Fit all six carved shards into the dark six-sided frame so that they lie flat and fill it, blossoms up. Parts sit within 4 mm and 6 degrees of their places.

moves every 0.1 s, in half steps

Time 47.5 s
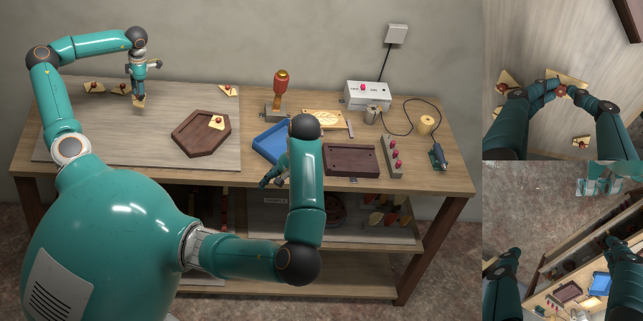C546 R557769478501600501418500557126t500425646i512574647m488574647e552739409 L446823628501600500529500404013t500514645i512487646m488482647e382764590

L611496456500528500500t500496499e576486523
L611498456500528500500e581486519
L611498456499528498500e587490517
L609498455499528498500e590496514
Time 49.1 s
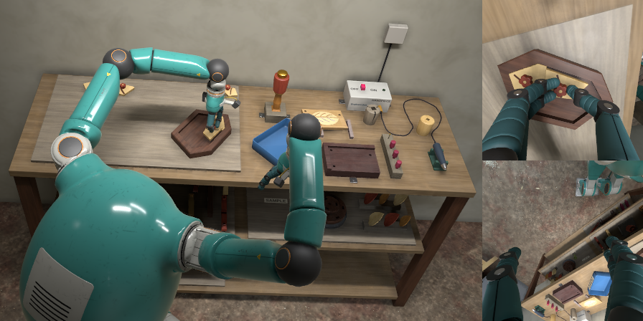C546 R557769478501600501418500557126t500425646i512574647m488574647e552739409 L508830603500600499475499403012t500514646i512487646m488483646e434765594

L500500500500498500500
L501502502501496502500
L503504500501496502500
L502504499
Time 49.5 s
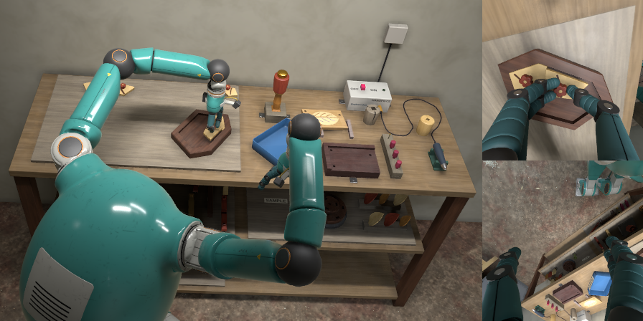C546 R557769478501600501418500557126t500425646i512574647m488574647e552739409 L508830603500600500477500403012t500514646i512487646m488483646e435765594

L502506499
L500506500
L500508500
L500510500
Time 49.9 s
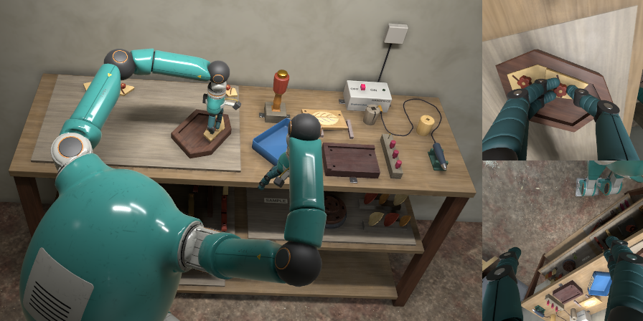C546 R557769478501600501418500557126t500425646i512574647m488574647e552739409 L508831603500600500478500403012t500514646i512487646m488483646e435765594

L500510500
L500508500
L500506500
L500506500
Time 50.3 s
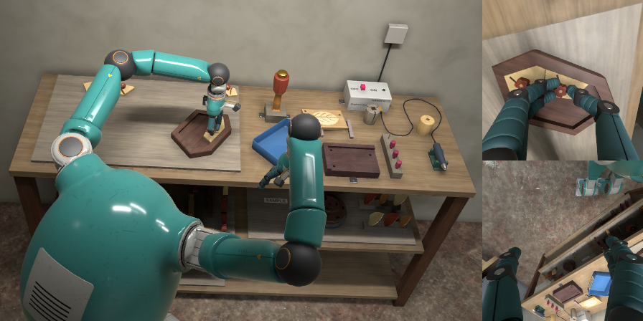C546 R557769478501600501418500557126t500425646i512574647m488574647e552739409 L508833603500600500478500403012t500514646i512487646m488483646e435766594

Lm500503500
Lt500499500i500501500m500501500
Lt500501500i500499500m500499500
Lt500502500i500498500m500498500
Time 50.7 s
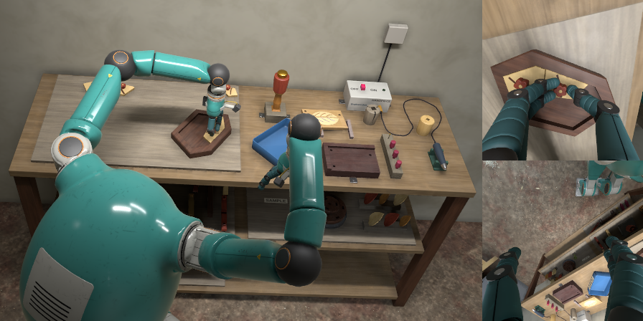C546 R557769478501600501418500557126t500425646i512574647m488574647e552739409 L508834603500600500478500403014t500515646i512487647m488481647e435766594

Lt500504500i500496500m500497500
Lt500505500i500495500m500496500
Lt500507500i500492500m500495500
Lm500498500
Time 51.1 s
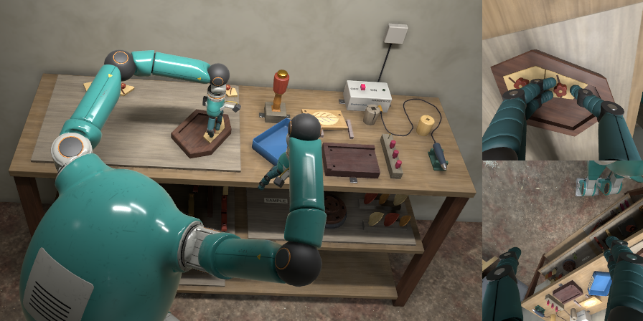C546 R557769478501600501418500557126t500425646i512574647m488574647e552739409 L508834603500600500478500403025t500521646i512481646m488477647e435766594

hold
hold
hold
hold
L500482500
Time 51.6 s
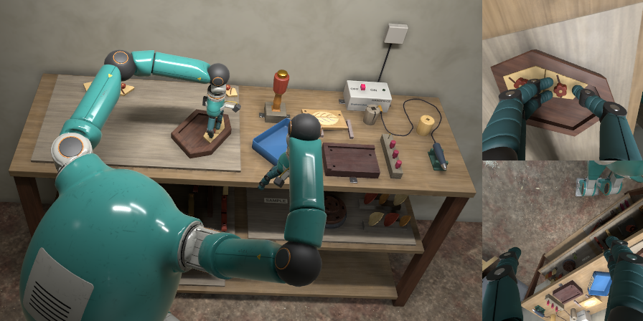C546 R557769478501600501418500557126t500425646i512574647m488574647e552739409 L508834603499600500478500403029t500523646i512478646m488477647e435766594

L494464500500498500500
L465456496500490500500
L430462493500482500500
L401472491500474500500
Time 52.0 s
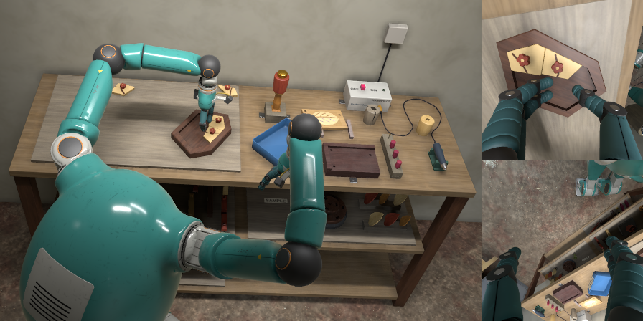C546 R557769478501600501418500557126t500425646i512574647m488574647e552739409 L498825602500600500487500401029t500523646i512478646m488477647e427762595

L386482488500470500500e387476501
L380492488500468500500e381484495
L379494486498468501500e380494488
L380496488498468501500e382502481
